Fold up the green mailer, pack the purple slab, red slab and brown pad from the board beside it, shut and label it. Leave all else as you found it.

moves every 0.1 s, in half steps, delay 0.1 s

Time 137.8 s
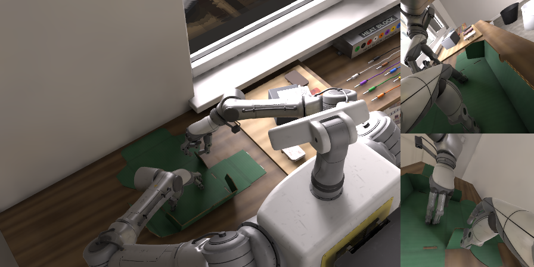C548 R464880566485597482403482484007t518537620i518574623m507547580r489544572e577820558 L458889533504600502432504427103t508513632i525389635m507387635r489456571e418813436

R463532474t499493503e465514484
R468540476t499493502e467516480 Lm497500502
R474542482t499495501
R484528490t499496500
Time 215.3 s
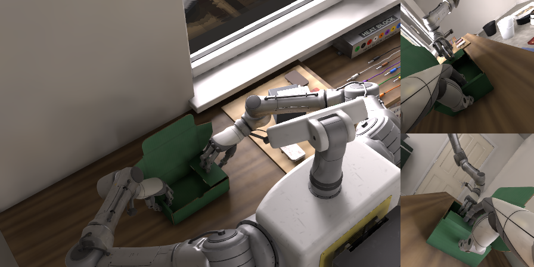C548 R481875552456585471429447453045t514520634i526582635m507582635r489544572e597814561 L437884521508600503417509444006t517457634i524435634m507435634r489453559e410804427

R498500499 Lt501490496
R496500499501500496500t500502500i500498500 Lt501490496
R495504496510500484500t501504500i500495500 Lt501490497
R494506494518500474500t501504500i500495500 Lt501490497
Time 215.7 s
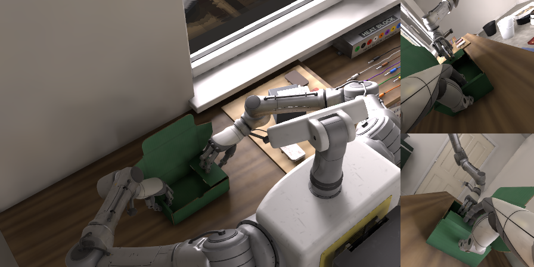C548 R480876552460587473427451452043t514521634i526579635m507581635r489544572e596812563 L437884521508600503417509444006t517457633i524435634m507435634r489453559e410804427

R493508495521500469500t500501500i500499500m500499500 Lt501490497
R493508495522500467500t500506499i499498499m500496499r500500498e446418538 Lt501490497
R495508496522500467500t500507499i499498499m500495499e439416534 Lt501490496
R497508497522500467500t500506499i500497500r500500497e438424525 Lt501490496
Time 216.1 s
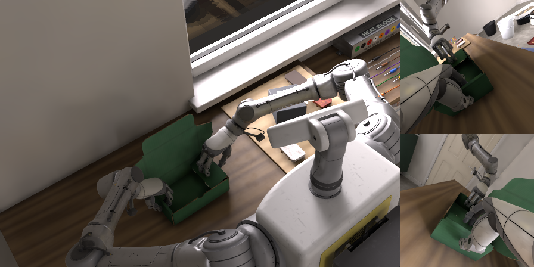C548 R480878552481597487419477446036t514525634i525577635m507579635r489544570e586795571 L437884521508600503417509444006t517457634i524435634m507435634r489453559e410804427

R499512497520500467500t500505499i500497500e433440515 Lt501490496
R499514497519500471500t499503500i500497500m500497500e436456507 Lt501490497
R502514501513500481500t499503500i500497500 Lt501490497
R504512501t499503500m500498500 Lt501490497
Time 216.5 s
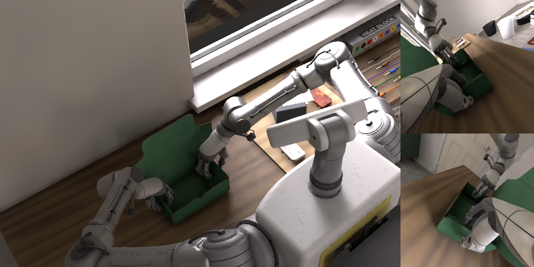C548 R481881553500600500417500445030t515528633i525573635m507576635r489544568e576786573 L437884521509600503417509444006t517457633i524435634m507435634r489453560e410804427

R506512502t499504500i500498500m500498500 Lt501490497
R506510502t500504500i500497500m500497500 Lt501491496
R506506502r500500499 Lt501490496
Rt500503499i500497499m500497499 Lt501490496
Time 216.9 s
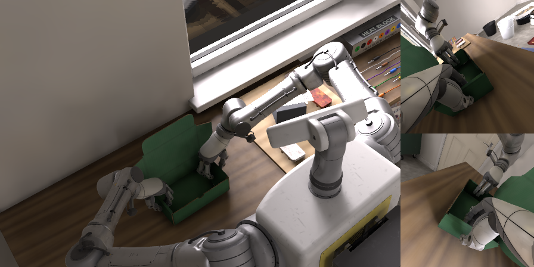C548 R482882553500600500417500445024t516533633i526572635m507574635r489544568e576786573 L437884521508600503417509444006t517457633i524435634m507435634r489453559e410804427

Rt500502499i500496499m500497499 Lt501490497
Rt500502499 Lt501491497
Rt499502500 Lt501491497
R501500498t499501500 L500500500500500500500t501490497
